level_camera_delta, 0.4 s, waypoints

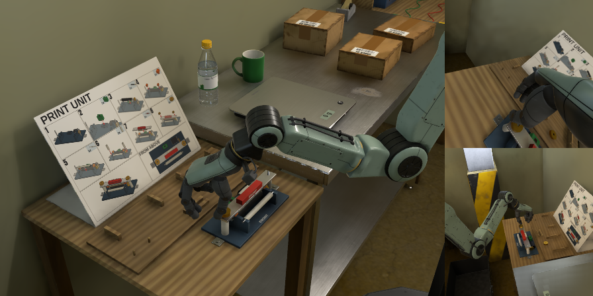R -48 766 883, 0 100 0, -97 0 23, 31, tips 21 32 148, 31 82 150, 8 82 150, -13 48 80. Base. Camera 813, -1 56 83, 100 2 0

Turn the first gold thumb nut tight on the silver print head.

R500491503500499500501t491499500i500500500m500500500r500500500 B500500500
